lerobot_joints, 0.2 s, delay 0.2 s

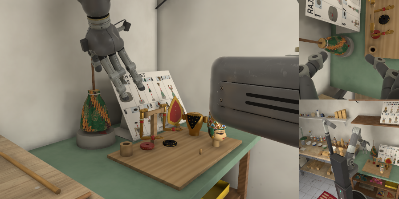R joints 3 28 30 114 -84 51 -126, 640 95 285, 47 -32 -83, -88 -23 -41, 91, tips 0 -65 176, 30 125 157, 0 50 178, -30 125 157. Torso joints 825. Base. Camera -54 386 347, 83 -53 -19, -54 -84 0
{"j1.pos": 3.0, "j2.pos": 27.9, "j3.pos": 29.8, "j4.pos": 114.2, "j5.pos": -84.2, "j6.pos": 51.3, "j7.pos": -126.0, "grip.pos": 60, "thumb_x.pos": 0.0, "thumb_y.pos": -64.8, "thumb_z.pos": 175.9, "index_x.pos": 30.3, "index_y.pos": 124.5, "index_z.pos": 156.8, "middle_x.pos": 0.0, "middle_y.pos": 49.8, "middle_z.pos": 177.7, "ring_x.pos": -30.3, "ring_y.pos": 124.6, "ring_z.pos": 156.7, "t1.pos": 825.1, "forward.pos": 0.0, "left.pos": 0.0, "turn_left.pos": 0.0}

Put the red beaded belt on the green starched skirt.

{"j1.pos": 12.8, "j2.pos": 26.0, "j3.pos": 36.0, "j4.pos": 111.0, "j5.pos": -63.6, "j6.pos": 53.8, "j7.pos": -121.0, "grip.pos": 44, "thumb_x.pos": 0.0, "thumb_y.pos": -49.9, "thumb_z.pos": 175.9, "index_x.pos": 30.3, "index_y.pos": 124.5, "index_z.pos": 157.3, "middle_x.pos": 0.0, "middle_y.pos": 37.9, "middle_z.pos": 165.5, "ring_x.pos": -30.3, "ring_y.pos": 124.6, "ring_z.pos": 156.7, "t1.pos": 824.9, "forward.pos": 0.0, "left.pos": 0.0, "turn_left.pos": 0.0}
